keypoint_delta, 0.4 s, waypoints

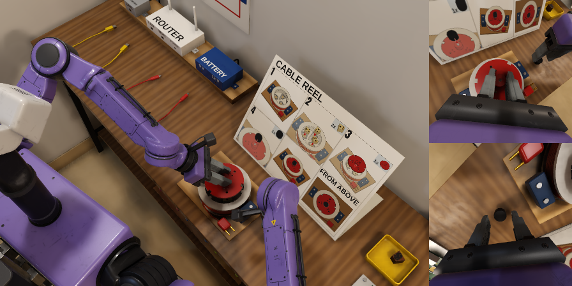R 99 1047 412, -1 100 0, -26 0 97, 48. L -16 987 549, 69 72 2, 4 0 -100, 25. Camera 1089, -4 83 55, 100 4 0

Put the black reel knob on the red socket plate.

R500500500 L500526500500499524502499475
